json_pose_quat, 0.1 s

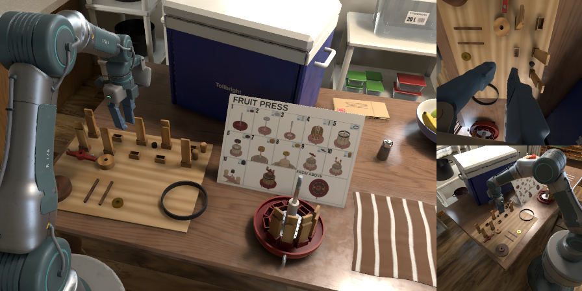R 610 -32 966, -1 -1 -100, 92 -40 -1, 27. Base. Camera -298 -365 1706, 74 4 -67, 7 -100 2
{"arm": {"position": [0.610, -0.032, 0.966], "rotation": [0.001, 0.835, 0.550, -0.009], "gripper": 0.027}, "base": [0.000, 0.000, 0.000]}

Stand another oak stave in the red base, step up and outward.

{"arm": {"position": [0.638, 0.024, 0.947], "rotation": [-0.001, 0.789, 0.614, -0.006]}}
